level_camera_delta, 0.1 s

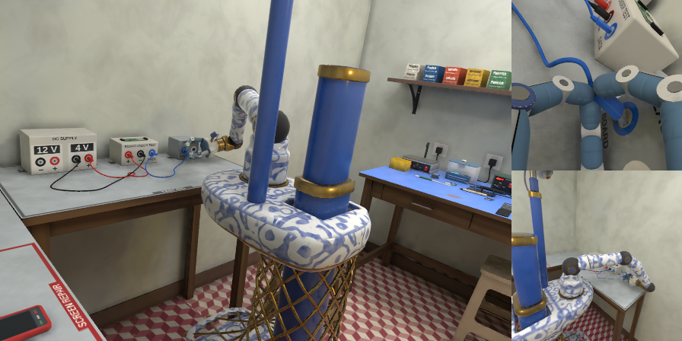R -259 377 1491, -81 19 -56, -59 -15 79, 6, tips 0 -11 136, 15 -3 135, -7 -2 134. Base. Camera 417, 3 27 96, 99 -12 0

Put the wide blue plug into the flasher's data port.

R511501497503496501494t500514491i484502491m508501493 B501500499
